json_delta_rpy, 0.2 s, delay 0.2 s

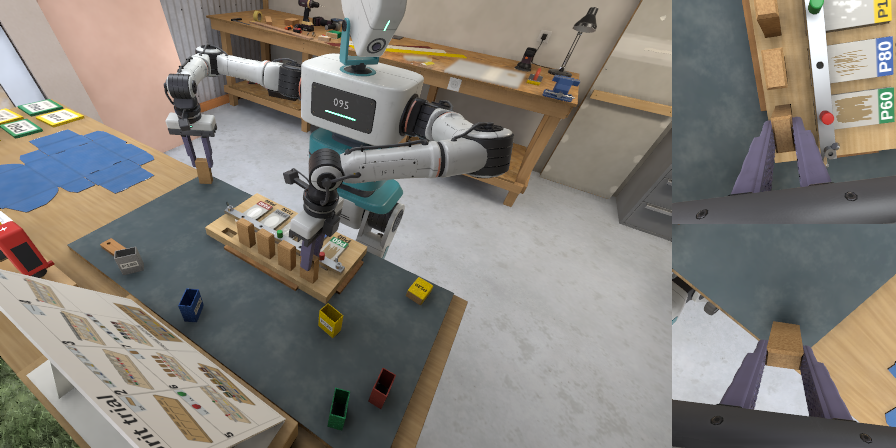R 335 -397 937, -12 -9 -99, 57 -82 1, 39. L 493 145 948, 0 -10 -100, -100 0 0, 21. Base. Camera 923 427 1512, -67 -35 -65, -52 85 8

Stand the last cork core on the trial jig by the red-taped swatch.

{"right": {"grip": 0.23}, "left": {"position": {"x": 0.0, "y": 0.0, "z": -1.3}, "grip": 0.00}}
